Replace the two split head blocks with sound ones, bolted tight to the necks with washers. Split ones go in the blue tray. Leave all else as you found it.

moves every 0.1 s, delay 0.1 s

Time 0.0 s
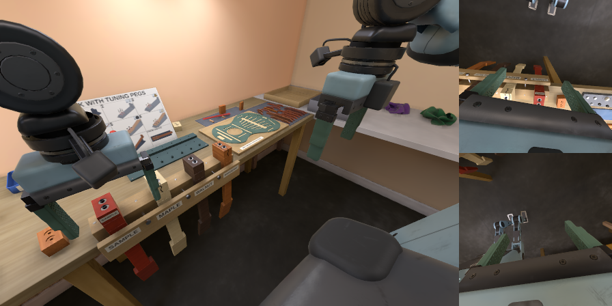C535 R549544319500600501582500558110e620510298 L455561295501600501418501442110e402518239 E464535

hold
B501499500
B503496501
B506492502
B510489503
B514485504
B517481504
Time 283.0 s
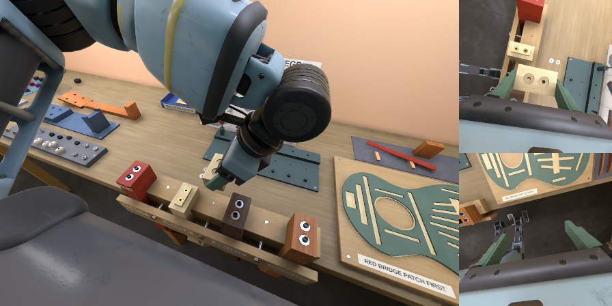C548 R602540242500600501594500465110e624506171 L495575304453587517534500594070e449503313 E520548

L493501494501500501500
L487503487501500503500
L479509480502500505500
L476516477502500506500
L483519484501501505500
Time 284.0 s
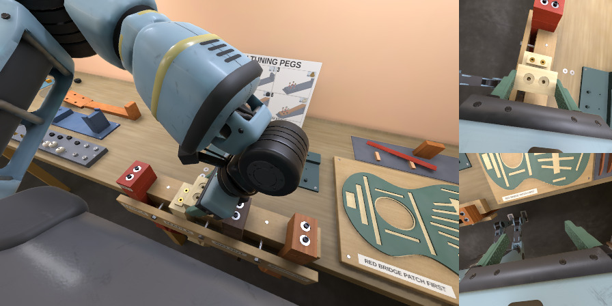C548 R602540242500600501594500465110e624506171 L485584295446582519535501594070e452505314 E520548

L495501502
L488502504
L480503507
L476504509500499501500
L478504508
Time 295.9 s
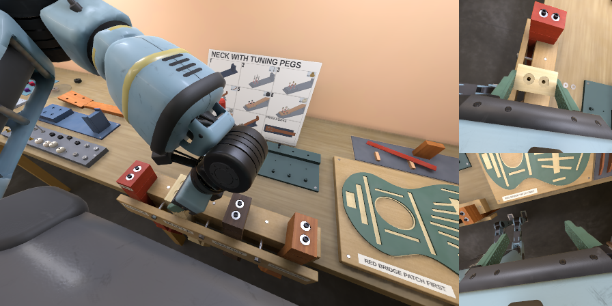C548 R602540242500600501594500465110e624506171 L473588299445581520534499594070e441507317 E520548

L499494501
L498497501
hold
L500502500
L500503500
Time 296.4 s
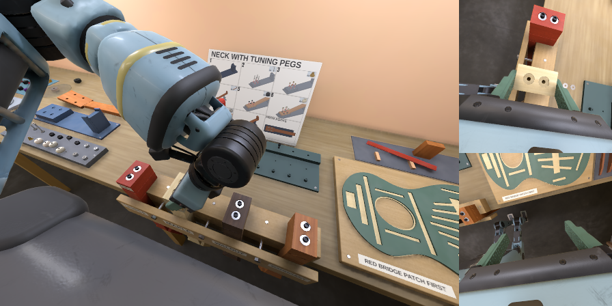C548 R602540242500600501594500465110e624506171 L473587299445582519534501594070e440506316 E520548

L500504500
L500505500
L500506500
hold
hold
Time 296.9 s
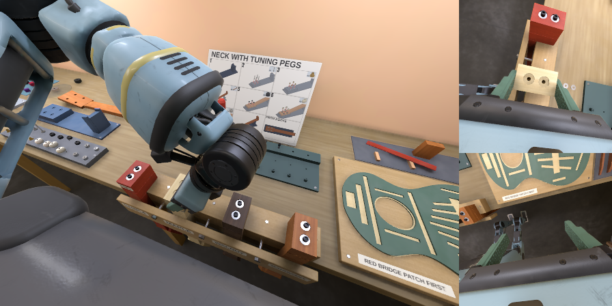C548 R602540242500600501594500465110e624506171 L473588299445581520534500594070e441507317 E520548

L500504500498501498500
L500502500
hold
L501502500
hold
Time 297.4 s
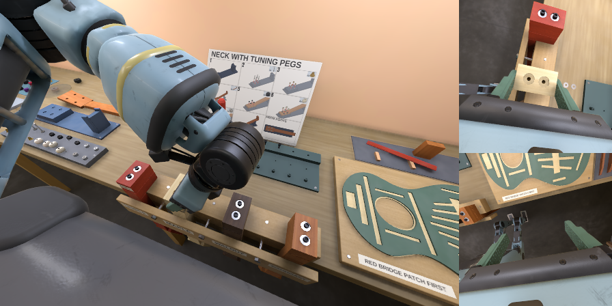C548 R602540242500600501594500465110e625506171 L473588299446582519535501594070e439507317 E520548

L501502500
L501501501
hold
hold
hold
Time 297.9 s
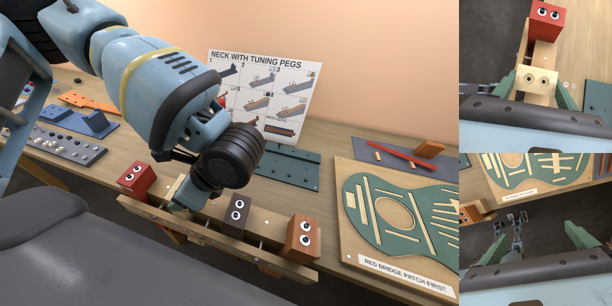C548 R602540242500600501594500465110e624506171 L473589299446582519535501594070e440508317 E520548

hold
L499500500
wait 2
L499499499
L500499499500499500500
hold
L501500500500501500500
L501500500500501500500
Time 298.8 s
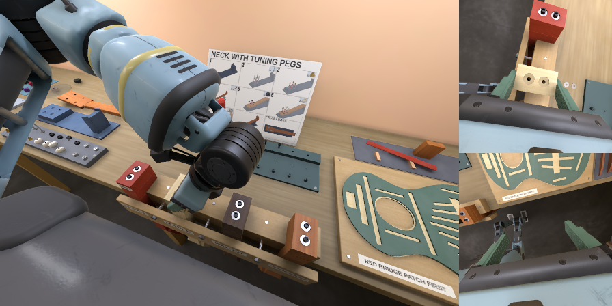C548 R602540242500600501594500465110e624506171 L473588299447582519534501594070e439508317 E520548

hold
hold
L499500500
hold
hold
L500500500
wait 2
L500501500
L500503500
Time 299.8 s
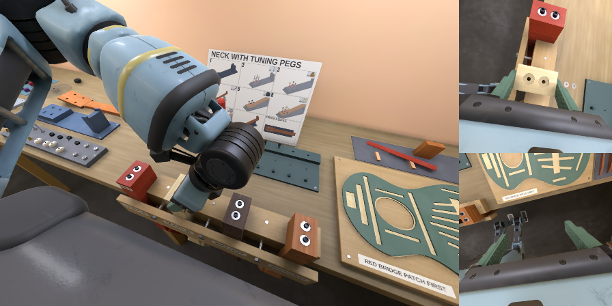C548 R602540242500600501594500465110e624506171 L473589299447583519535501594070e439508317 E520548

L500503500
L500502500
hold
hold
hold
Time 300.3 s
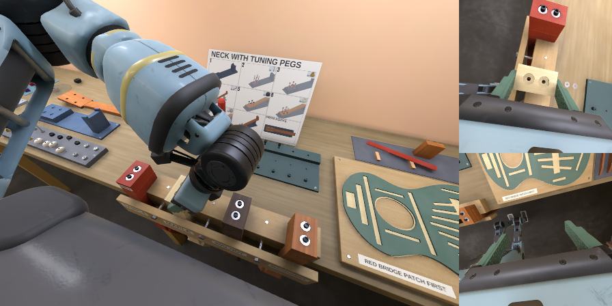C548 R602540242500600501594500465110e624506171 L473590299447583519535501594070e440508317 E520548

L500500500500500500513
hold
hold
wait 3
L500497500
L500492500
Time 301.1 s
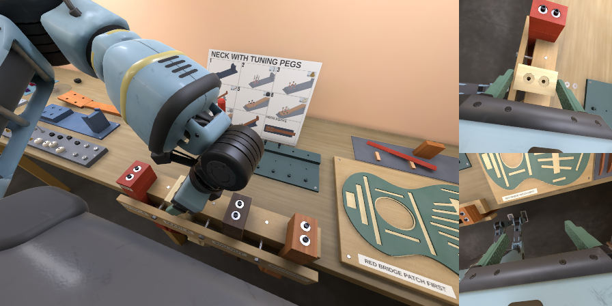C548 R602540242500600501594500465110e624506171 L473590299447583519535501594083e440508317 E520548

L500484500e495487494
L500478502500500499500
L502476509498502495500
L504478517496504490500
L505488524494505487500
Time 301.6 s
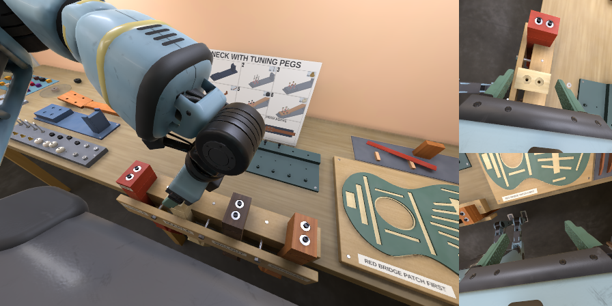C548 R602540242500600501594500465110e624506171 L473581301450584519536501593083e434503315 E520548

L506498526493506486500
L507503527492506486500
L507504527492506485500
L506506527493507485500e470518499
L506512525493507485500e475519499
